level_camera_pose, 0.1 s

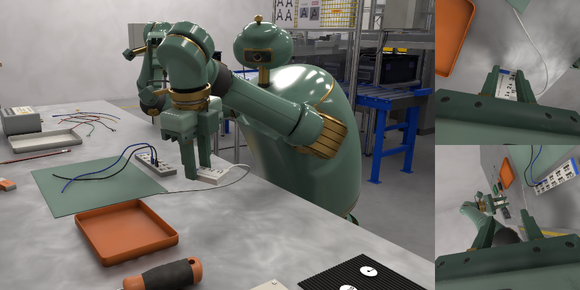R -151 112 992, 9 43 -90, -5 90 43, 47. L -35 242 666, 7 99 15, 60 -16 78, 29. Camera 322, 0 29 96, 100 0 0
R462528498509543410495590543047 L491561416507599515560484578029

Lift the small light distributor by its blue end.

L490558417508598517546481587000
